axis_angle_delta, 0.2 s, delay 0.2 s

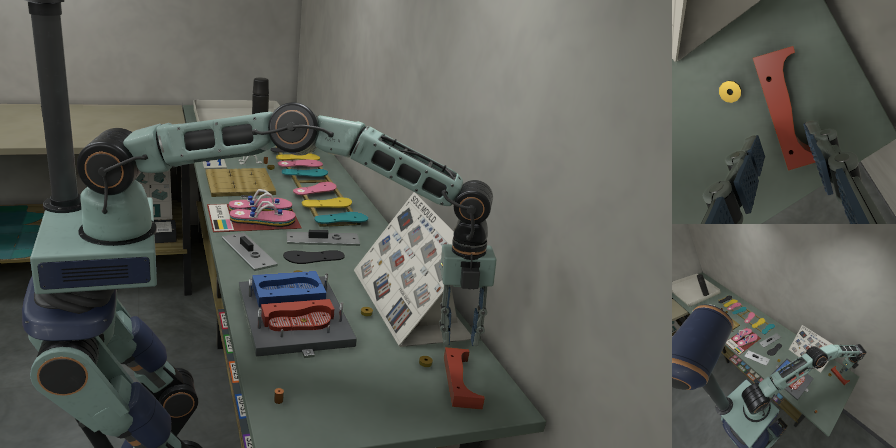R 676 -291 855, 7 -4 -100, 94 -33 8, 43. Base. Camera 96 -1235 1559, 28 87 -41, 96 -27 8

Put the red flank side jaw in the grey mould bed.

position: 0.1 0.0 -1.7; rotation: -0.15 -0.95 0.28 0.4
base: 0.0 0.0 0.0
